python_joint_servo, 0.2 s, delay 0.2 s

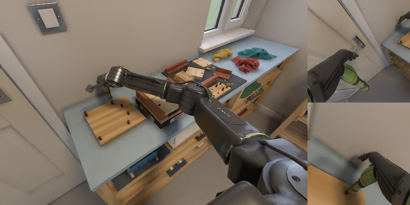R joints 73 19 -73 66 37 -50 43, 704 -67 64, 27 5 -96, 94 20 28, 96, tips 15 -13 123, 24 106 124, 7 106 125, -10 40 66, -21 39 59. L joints 109 64 -72 102 83 -93 36, 478 329 318, 0 0 -100, -100 0 0, 96, tips 15 12 123, 21 -106 124, 4 -106 125, -13 -107 122, -28 -104 102. Torso joints 339. Base. Camera 93 -35 513, 65 -33 -68, -45 -89 0
right.servo_j([1.267, 0.336, -1.271, 1.160, 0.644, -0.875, 0.758])
right.gripper.move(0.096)
right.move_thumb(0.015, -0.013, 0.123)
right.move_index(0.024, 0.106, 0.124)
right.move_middle(0.007, 0.106, 0.125)
right.move_ring(-0.010, 0.040, 0.066)
right.move_little(-0.021, 0.039, 0.059)
left.servo_j([1.897, 1.124, -1.250, 1.774, 1.442, -1.629, 0.624])
left.gripper.move(0.096)
left.move_thumb(0.015, 0.012, 0.123)
left.move_index(0.021, -0.106, 0.124)
left.move_middle(0.004, -0.106, 0.125)
left.move_ring(-0.013, -0.107, 0.122)
left.move_little(-0.028, -0.104, 0.102)
torso.move(0.339)
base.move(0.000, 0.000, 0.000)

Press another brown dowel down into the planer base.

right.servo_j([1.243, 0.338, -1.313, 1.149, 0.596, -0.820, 0.817])
right.move_thumb(0.022, -0.013, 0.123)
right.move_middle(0.007, 0.107, 0.125)
left.servo_j([1.896, 1.120, -1.251, 1.768, 1.441, -1.629, 0.622])
